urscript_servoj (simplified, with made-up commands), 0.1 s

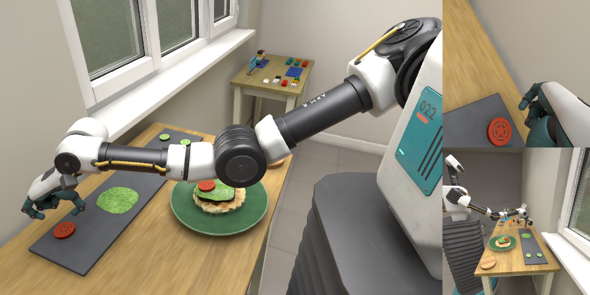R joints 51 -5 46 2 -61 -10, 695 -155 64, 0 0 -100, 98 21 0, 37, tips 15 11 112, 15 82 113, 6 44 74, -10 40 66, -22 39 59. Torso joints 424. Base. Camera 318 292 582, 1 -82 -57, -100 -2 2
servoj([0.8933, -0.0951, 0.8078, 0.0369, -1.0582, -0.1666])
rq_move(158)
set_thumb([0.015, 0.011, 0.112])
set_index([0.015, 0.082, 0.113])
set_middle([0.006, 0.044, 0.074])
set_ring([-0.010, 0.040, 0.066])
set_little([-0.022, 0.039, 0.059])
set_torso([0.424])
set_base([0.000, 0.000, 0.0000])

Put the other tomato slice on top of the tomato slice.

servoj([0.8943, -0.0942, 0.7960, 0.0398, -1.0491, -0.1673])
rq_move(159)
set_index([0.015, 0.081, 0.113])
set_ring([-0.010, 0.040, 0.065])
set_little([-0.021, 0.039, 0.059])
